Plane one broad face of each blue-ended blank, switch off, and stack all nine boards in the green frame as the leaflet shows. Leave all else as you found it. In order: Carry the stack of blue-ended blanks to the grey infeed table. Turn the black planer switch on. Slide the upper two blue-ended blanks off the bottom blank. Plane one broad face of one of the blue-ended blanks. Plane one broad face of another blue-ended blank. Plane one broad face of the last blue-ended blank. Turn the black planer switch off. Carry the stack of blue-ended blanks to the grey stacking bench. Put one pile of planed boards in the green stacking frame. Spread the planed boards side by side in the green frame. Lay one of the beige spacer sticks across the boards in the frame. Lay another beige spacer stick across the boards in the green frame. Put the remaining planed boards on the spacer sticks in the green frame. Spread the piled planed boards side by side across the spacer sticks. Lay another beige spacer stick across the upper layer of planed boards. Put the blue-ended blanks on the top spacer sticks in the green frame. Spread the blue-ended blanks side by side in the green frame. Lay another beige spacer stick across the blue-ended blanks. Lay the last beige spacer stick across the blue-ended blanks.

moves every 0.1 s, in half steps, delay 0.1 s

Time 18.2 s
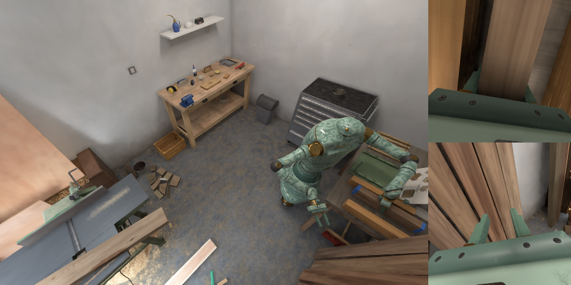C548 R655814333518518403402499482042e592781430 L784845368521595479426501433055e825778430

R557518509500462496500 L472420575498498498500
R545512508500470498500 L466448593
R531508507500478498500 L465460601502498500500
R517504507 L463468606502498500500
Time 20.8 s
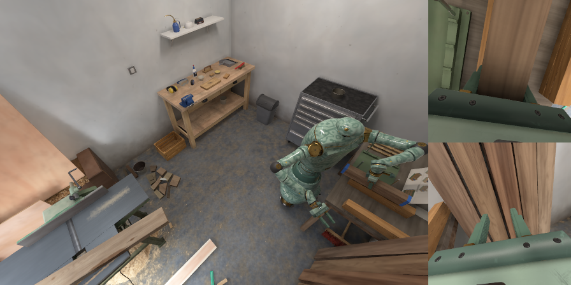C548 R664818334546517413411501454042e590783428 L768823402522595479428501431055e825754434

B507482489
B508478487
L496492502 B510475485
B512471483
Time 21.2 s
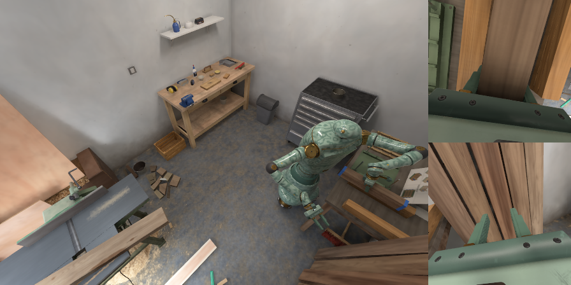C548 R653818331543517411410501457042e583783428 L759823396521595478426501433055e818754427

B513468481
B514464479
B515461477
B516458475
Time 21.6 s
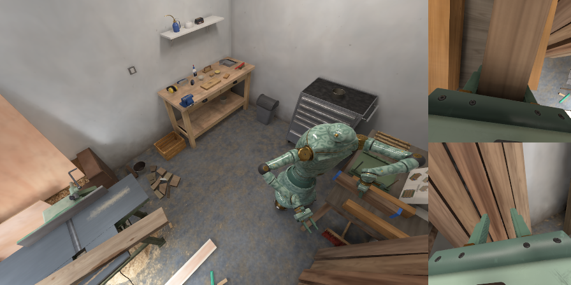C548 R629818325537517409407501462042e563783426 L738823383520595477421501438055e798754409

B517455473
B518452472
B520449470
B520447468
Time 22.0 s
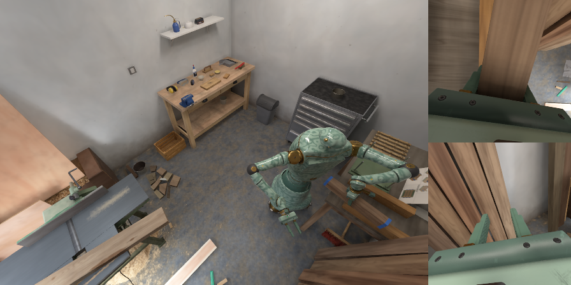C548 R598818320530517406405501470042e541783426 L712823369518595475417501445055e773754390

B521444466
B522441465
B523438464
B524437463
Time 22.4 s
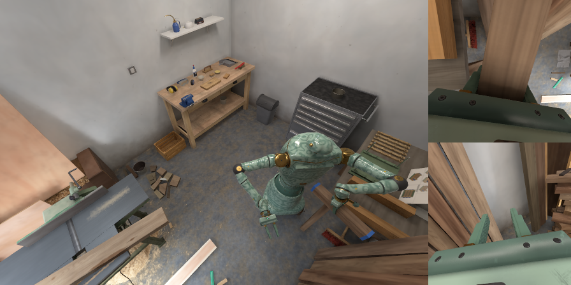C548 R565818318521517404402501479042e521783428 L682823357515595474412501452055e750754375

R498498502 B524436462
B525433461
B525432460
B526431459
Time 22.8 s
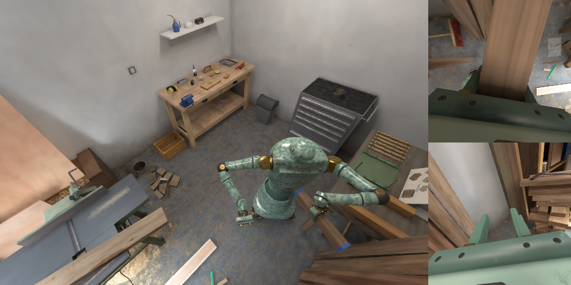C548 R516818319509517402400501491042e483783435 L638823343512595472407501464055e702754351

B526429458
B527427457
B527427457
B527426456
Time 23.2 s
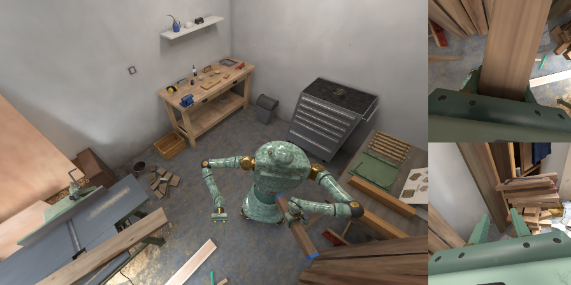C548 R469818327497517401400501503042e450783446 L593823336509595471403501475055e658754335

B527426456
B527426456
B527426456
B527425456
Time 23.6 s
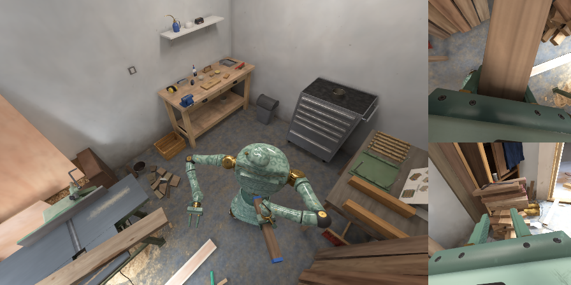C548 R428818338486517402401501514042e427783457 L552823334505595470401501486055e622754327

B528425456
B527427457
B527427457
B527428457
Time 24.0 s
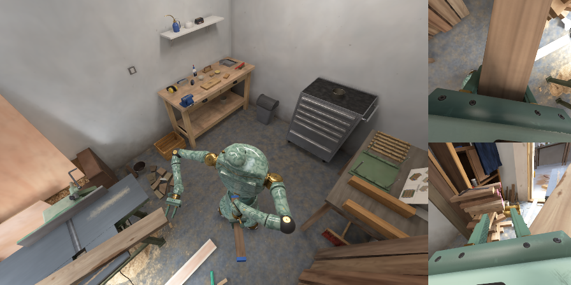C548 R383818357474517405404501527042e397783475 L505823337502595470400501499055e574754321

B526429458
B526430459
B525431460
B525433461
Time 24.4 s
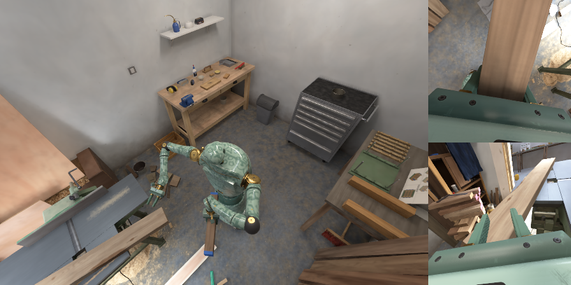C548 R342818380463517409408501538042e370783496 L462823345498595470401501511055e528754322

B524435461
B524437462
B523439464
B522442466
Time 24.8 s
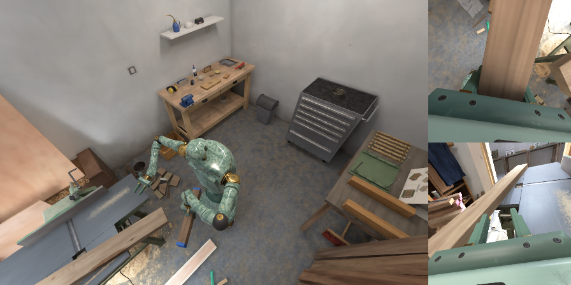C548 R308818406453517414412501548042e348783518 L423823358494595470402501522055e485754327

B521444467
B520446468
B519449470
B519452471
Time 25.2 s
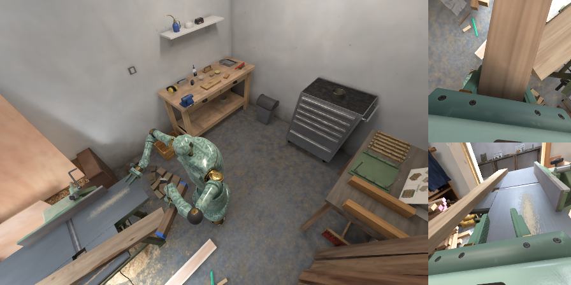C548 R281818431445517418417501556042e331783539 L391823372492595471405501531055e449754335

B518454473
B516458475
B515461477
B514464479
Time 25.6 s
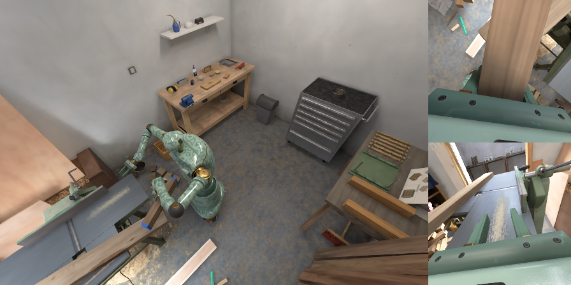C548 R261818452439517423422501562042e319783557 L366823385490595471408501538055e420754345

B513467481
B511472483
B510475485
B509478487
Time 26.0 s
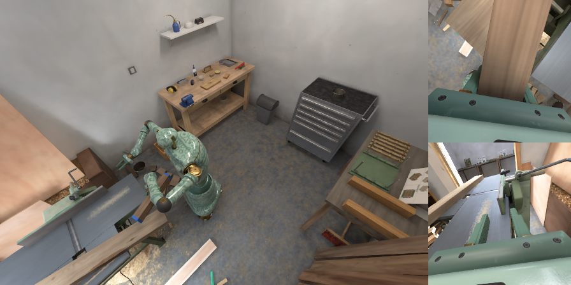C548 R247818470434517427426501567042e310783573 L348823397488595472410501544055e397754355

B507482489
B506486491
B504489493
B503493496
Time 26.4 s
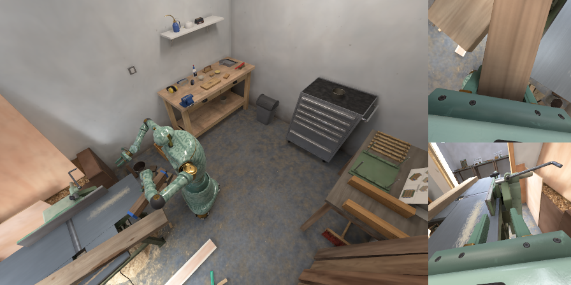C548 R241818478432517428427501569042e307783578 L340823402487595472411501546055e389754358

hold
hold
hold
hold
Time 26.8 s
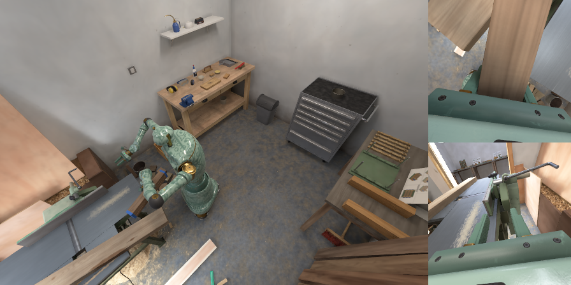C548 R240818479432517429428501569042e306783580 L339823403487595472411501546055e386754359

hold
hold
B502501497
B505503493
